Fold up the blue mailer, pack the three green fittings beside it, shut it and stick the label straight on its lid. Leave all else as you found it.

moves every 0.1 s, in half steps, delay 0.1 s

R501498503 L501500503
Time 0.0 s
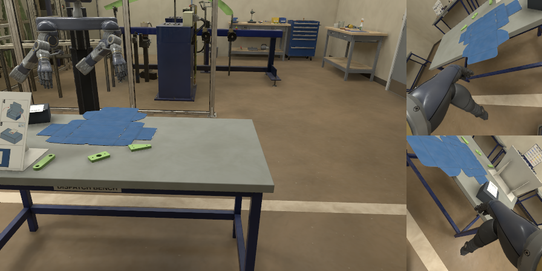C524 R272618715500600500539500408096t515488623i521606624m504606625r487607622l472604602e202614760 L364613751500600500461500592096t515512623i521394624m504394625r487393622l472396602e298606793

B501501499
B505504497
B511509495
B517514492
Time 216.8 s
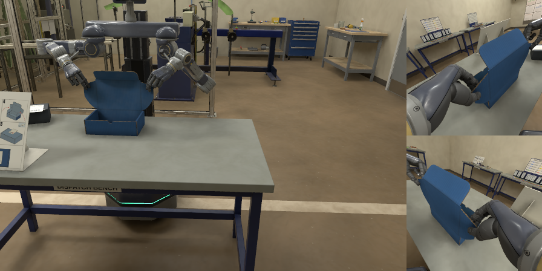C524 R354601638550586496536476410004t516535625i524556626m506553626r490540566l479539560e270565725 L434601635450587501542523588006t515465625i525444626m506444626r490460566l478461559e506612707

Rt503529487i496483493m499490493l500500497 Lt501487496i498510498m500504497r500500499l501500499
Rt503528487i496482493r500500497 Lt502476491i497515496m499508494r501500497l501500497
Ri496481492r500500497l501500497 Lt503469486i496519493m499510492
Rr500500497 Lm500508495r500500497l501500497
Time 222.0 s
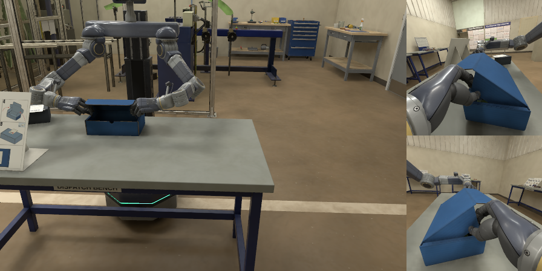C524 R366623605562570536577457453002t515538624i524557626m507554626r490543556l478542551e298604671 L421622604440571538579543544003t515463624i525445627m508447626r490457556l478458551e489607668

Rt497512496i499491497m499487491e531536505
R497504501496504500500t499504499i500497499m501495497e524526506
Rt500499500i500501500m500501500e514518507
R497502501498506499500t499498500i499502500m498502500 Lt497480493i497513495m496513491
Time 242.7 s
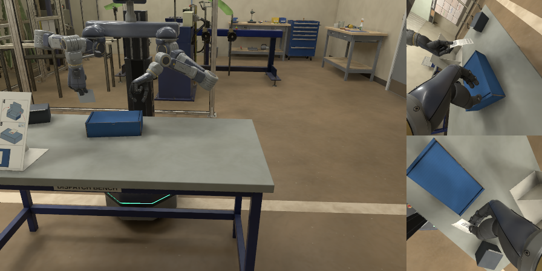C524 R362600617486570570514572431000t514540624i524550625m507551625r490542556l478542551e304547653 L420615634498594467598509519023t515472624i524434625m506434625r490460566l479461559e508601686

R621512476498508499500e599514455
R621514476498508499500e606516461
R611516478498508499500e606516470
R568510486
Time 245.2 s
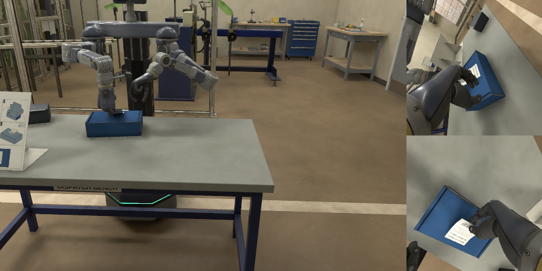C524 R396620602491570571507571430000t514540624i523550625m507551625r490542556l478542551e342560640 L420615634498594467598509519023t515472624i524434625m506434625r490460566l479461559e508601686

R498506499
hold
hold
L458510485
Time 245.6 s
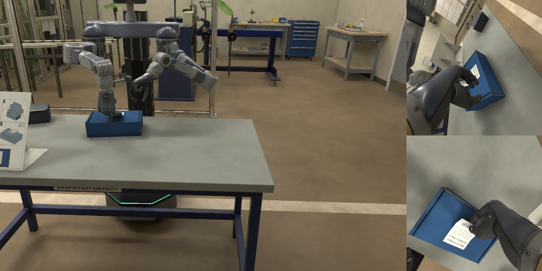C524 R396623601491570570507571430000t514540624i523550625m507551625r490542556l478542551e343561640 L420615634498594467598509519023t515472624i524434625m506434625r490460566l479461559e508601687

L420522467
Rt502517493i498493497r500501500 L403528460e442496413
L405526461
L419526469
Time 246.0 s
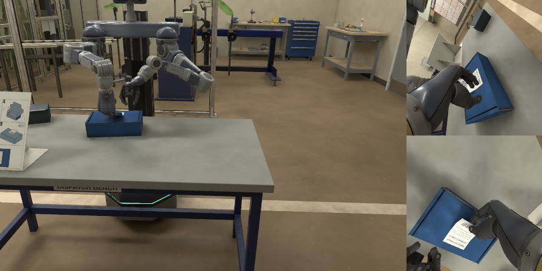C524 R396623600491571570508571430000t514540624i523550625m507551625r490543556l478542551e343561640 L407619628498595468598509519023t515472624i524434625m506434625r490460566l479461559e500601674

L435528477497498501500
L462528487
L486526497
L499516502
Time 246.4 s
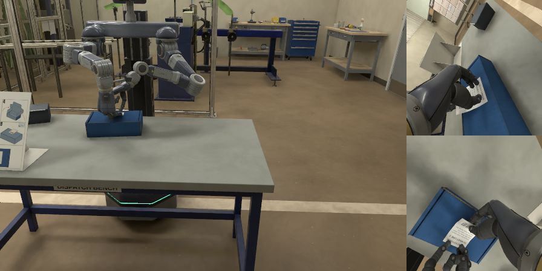C524 R396622600492571570508571430000t515540624i523550625m507551625r490543556l478542551e343560640 L393625622498594467598509520023t515472624i524434625m506434625r490460566l479461559e490603664

hold
hold
Rt501512495i499495498m499495497
Rt500504498i500498499m500498499 Lt503501501
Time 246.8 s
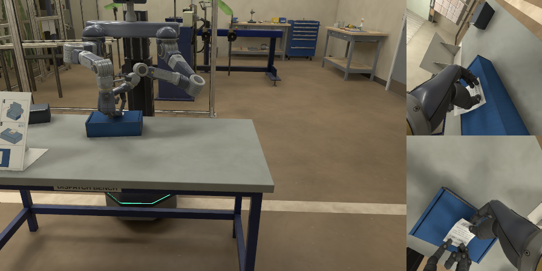C524 R396622601491571570508571430000t515540624i523551625m507551625r490543556l478542551e343561640 L393626623498594466598509520023t513472624i524434625m506434625r490460566l479461559e490603665

Rt500499500i500501500m500501500 Lt504501501
Rt500498500i500502500m500502500
Rt500497500i500503500m500504500 Lt505501501
Rt500496500i500504500m500505500
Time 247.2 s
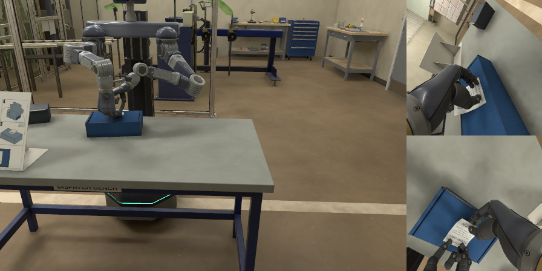C524 R396622601491571570507571430000t515538624i524552625m507552625r490543556l478542551e343561640 L393626623498594466598509520023t513472624i524434625m506434625r490460566l479461559e490603665

Rt500489500i500515500m500515500r500498503l500499504 Lt505501501
Rt500487500i500518499m500519500r500499503l500499503
Ri500513500m499519500r500498506l501498505 Lt506502500
Ri500505500m499513499r500500504l500500503
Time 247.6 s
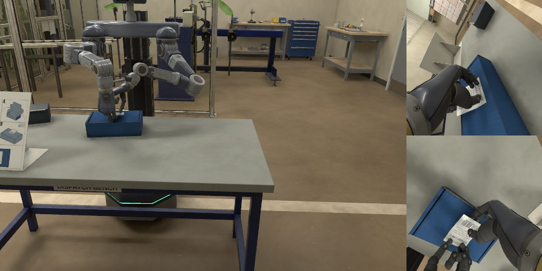C524 R396623601491570571508571430022t515529624i524565625m507566625r490542559l478541553e343561640 L393626623498594466598509520022t514471624i524434625m506434625r490460566l479461559e489603665

Rm499507500r500500504l500500503 Lt506503501
Rm500502501r500500502l500500503
R498500499i500499500r500500502l500500502 Lt503499500m500501500
R499500493494500499500m500500501 Lt502494499i500503500m500503499r500500498l500499498
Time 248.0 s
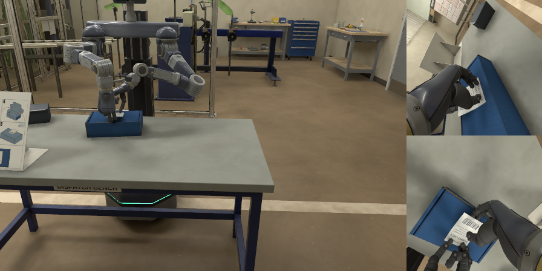C524 R396622601491571570508571430034t515523624i524570625m506574624r490541563l478540557e343561640 L393626622498594466598509519022t514471624i524434625m506434625r490460566l479461559e490603665

R499498484488500498500m500499501r500499502l501500501 Lr500500497l501500497
R499498481483500498500 Lt502495499l501500497
R499496481483498498500m500497500 Lt501500500r500500497l500500498
R492490485480498496500m500497500l500499501 Lt500502501i500501500m500499501l500499498
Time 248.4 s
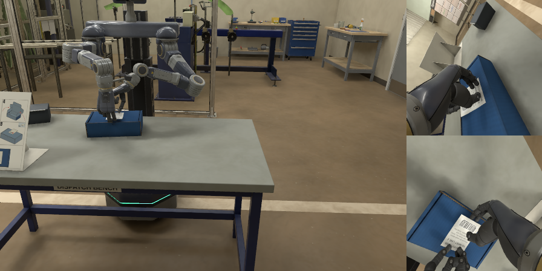C524 R396623597492576565508565424033t514523624i524570625m506573625r490540566l479540559e341560640 L392626622497594466598510519015t515466623i523436625m506437624r490460563l479461557e490604665

R482484488475500496500 Lt500503501i500499500r500499498
R458482498477500497500 Lt500504501r500499500l501500500
R439484513481500497500e415474520 Lm500499500l500500501
R421494530489500499500e405476529 Lt500505501r500500502l500500502
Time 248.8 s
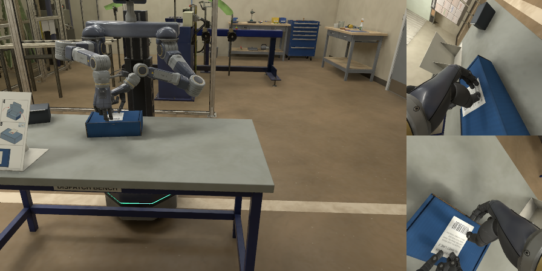C524 R392620594493586551511552415032t514523624i524570625m506571625r490540566l479539560e331556641 L392626622497594466598510519015t515465623i523436625m506436625r490459561l479460555e490604666

R417508542
R446520530500500500500 Lt500505501l500501502
R479526514 Lr500500501
R497530505
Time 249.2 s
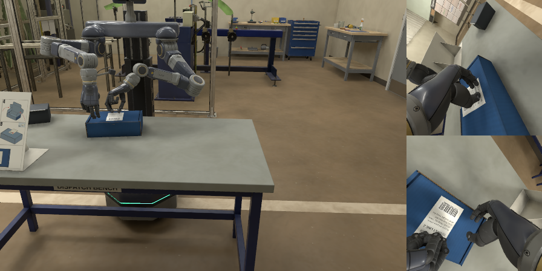C524 R376621600494588546511547412032t514523624i524570625m506570625r490540566l479539560e313554647 L392626622497594466598510520016t514466623i523436625m506435625r491459563l479460557e490604665

R500530500
R500518500 Lt501505501r500500501
Ri500504501
Ri500506502
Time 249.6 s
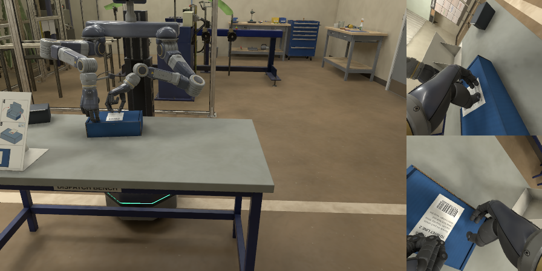C524 R376626600494589546511546412028t514523624i523566624m506567624r490540566l479539560e313556647 L392626623497594466598510519017t514467623i523435625m506435625r491459564l479461558e490604665

Rm501505502
Ri501507502
Ri501508502m501506502 L504508497
Ri501509502 L505506491
Ri501510502m501507502 L505506478
Ri501511502 L506508467501500498500
